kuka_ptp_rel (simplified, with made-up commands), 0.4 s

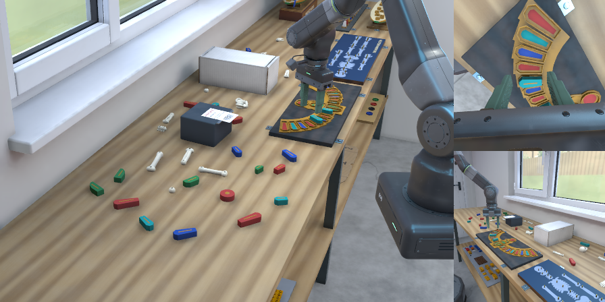R joints 59 48 81 0 50 -93, 283 -492 78, 0 0 -100, 57 -82 0, 52. Torso joints 427. Base. Camera 623 1234 833, -5 -88 -47, -100 4 3

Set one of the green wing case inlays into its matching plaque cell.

PTP_REL {A1 -10.34, A2 -1.96, A3 0.20, A4 2.64, A5 0.87, A6 10.09}
GRIP(61.8)
